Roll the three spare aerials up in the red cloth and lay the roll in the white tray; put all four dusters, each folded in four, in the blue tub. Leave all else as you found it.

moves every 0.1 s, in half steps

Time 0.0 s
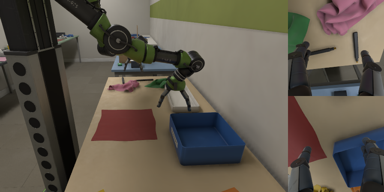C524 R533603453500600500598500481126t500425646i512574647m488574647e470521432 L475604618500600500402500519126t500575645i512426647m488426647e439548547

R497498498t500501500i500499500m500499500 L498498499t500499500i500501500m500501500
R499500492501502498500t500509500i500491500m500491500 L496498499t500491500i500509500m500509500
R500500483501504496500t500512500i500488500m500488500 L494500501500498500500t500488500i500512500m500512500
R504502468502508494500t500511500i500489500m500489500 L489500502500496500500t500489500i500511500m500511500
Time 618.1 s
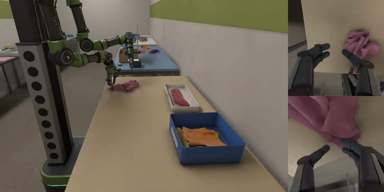C524 R435624592500600500467500406030t500475645i512523646m488523646e384552504 L473599625509600500504500400030t500524646i512477647m488477647e387552613

hold
hold
hold
R500502497
R501504496
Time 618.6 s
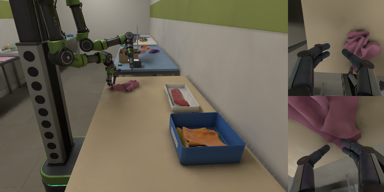C524 R435624592500600500467500406030t500475645i512523646m488523646e384552503 L473599625509600500504500400030t500524646i512477647m488477647e387552613

R502508491
R503510490
R505510484
R507508480
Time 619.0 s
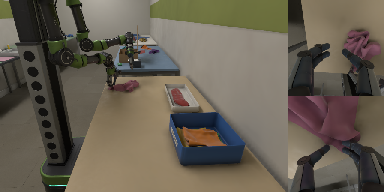C524 R436626590500600500467500406030t500475645i512523646m488523646e383553503 L473599625509600500504500400030t500524646i512477647m488477647e387552613

R507504478
R507502480t500502500i500498500m500498500
R505502484t500506499i500496499m500495499
R504502488t500510497i500493498m500493498
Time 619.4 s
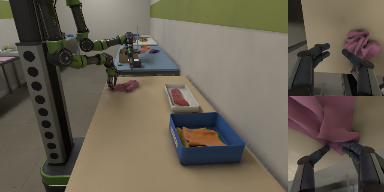C524 R437627587500600500467500406027t500477645i512521646m488521646e383553502 L473599625509600500504500400030t500524646i512477647m488477647e387552613

Rt500507498i500494499m500494499
Rt500503500i500497500m500497500
Rt500499501m500500501
hold
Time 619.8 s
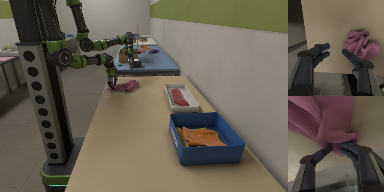C524 R438627587500600500467500406017t500482644i512517646m488517646e382553501 L473599625509600500504500400030t500524646i512477647m488477647e387552613

Ri500500501
Rt500498501i500501501
Rm500501500
Rt500496501i500503500m500503500
Rt500495501i500505500m500505501
Rt500494501i500506501m500506501
Ri500504500
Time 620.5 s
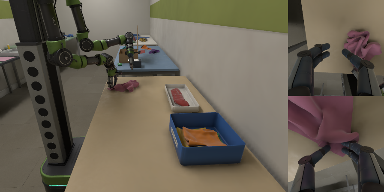C524 R438627587500600500467500406028t500477646i512522647m488522647e382553501 L473599625509600500504500400030t500524646i512477647m488477647e387552613

Rt500498500
Ri500501500m500501500
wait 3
R499502494
R502506491
hold
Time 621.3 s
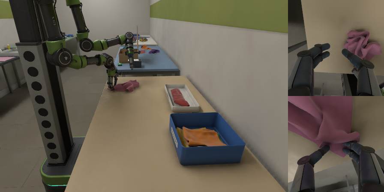C524 R438627586500600500467500406031t500476645i512523647m488523647e382553501 L473599625509600500504500400030t500524646i512477647m488477647e387552613

R499504494
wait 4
R498502499
R498506499
R498508499
hold
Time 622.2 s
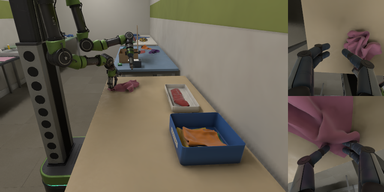C524 R438628586500600500467500406030t500476645i512523647m488523646e382553501 L473599625509600500504500400030t500524646i512477647m488477647e387552613

hold
R497506498
hold
Rt500499500
hold
Rt500499501
Rt500499501
R498506499t500503500i500496500m500497500
Rt500504500i500495500m500496500
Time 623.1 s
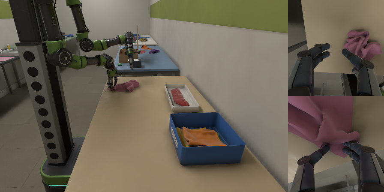C524 R438628586500600500467500406030t500476645i512523646m488523646e382553501 L473599625509600500504500400030t500524646i512477647m488477647e387552613

R499504502t500505500m500496500
R500504503t500504500i500495500m500496500
R501504506t500504500i500496500m500496500
R501506506t500504500i500496500m500496500
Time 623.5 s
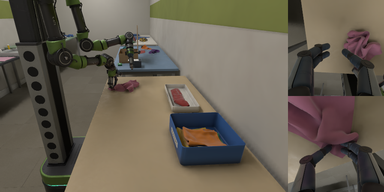C524 R438628587500600500467500406019t500481645i512517646m488518646e383553502 L473599625509600500505500400030t500524646i512477647m488477647e387552613

R501506506t500504500i500496500m500496500
R501504506t500503501i500496501m500496501
R499504504t500503501i500496501
Rt500503501i500496501m500496501
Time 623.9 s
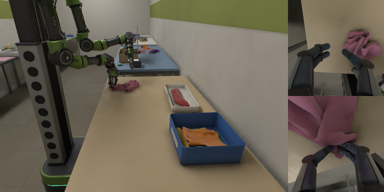C524 R439628588500600500467500406010t500486645i512513647m488514646e384553503 L473599625509600500504500400030t500524646i512477647m488477647e387552613

Rt500504500i500495500m500495500
R498506499t500505500i500494500m500495500
Rt500505500i500494500m500495500
Rt500504500i500495500m500495500
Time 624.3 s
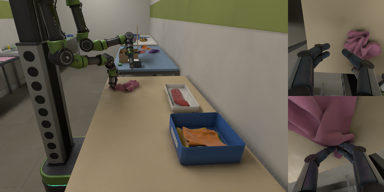C524 R439628588500600500467500406000t500491645i512507647m488509647e384552503 L473599625509600500504500400030t500524646i512477647m488477647e387552613

Rt500504500i500495500m500495500
Rt500501500i500494500m500495500
Rt500500499i500498500m500494500
Rt500502499i500497499m500496499
Rt500513494i500490495m500491495
Rt500523488i500483491m500484491
